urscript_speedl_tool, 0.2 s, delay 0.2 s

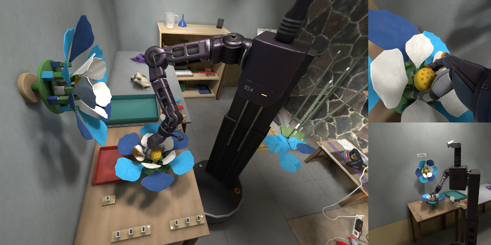R -71 664 455, 1 100 0, -86 0 -51, 60, tips 13 3 104, 20 76 105, 5 76 105, -8 34 55, -18 33 50. Base. Camera 809, 7 70 71, 100 -10 0

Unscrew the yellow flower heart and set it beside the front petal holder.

speedl(in_tool([0.002, -0.001, 0.003, -0.01, 0.00, 0.57]), a=5)
rq_move(105)
set_thumb([0.000, 0.009, 0.000])
set_index([0.001, 0.018, 0.000])
set_middle([-0.005, 0.003, 0.000])
set_ring([0.000, 0.000, 0.000])
set_little([0.000, 0.000, 0.000])
set_base([0.000, 0.000, 0.00])
